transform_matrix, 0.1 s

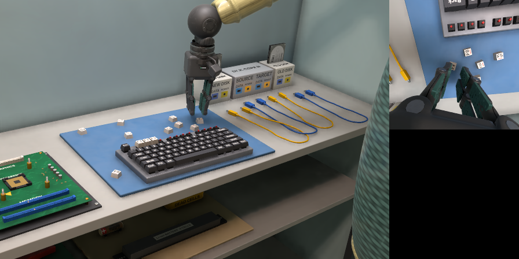R 736 -121 53, 0 0 -100, 56 83 0, 21. Base. Camera -138 889 616, 59 -68 -43, -73 -68 8
matrix: -0.826 0.564 -0.004 0.736 0.564 0.826 0.001 -0.121 0.004 -0.001 -1.000 0.053; gripper: 0.021
base: 0.000 0.000 0.000

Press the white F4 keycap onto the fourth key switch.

matrix: -0.844 0.536 -0.004 0.738 0.536 0.844 0.001 -0.126 0.004 -0.001 -1.000 0.050
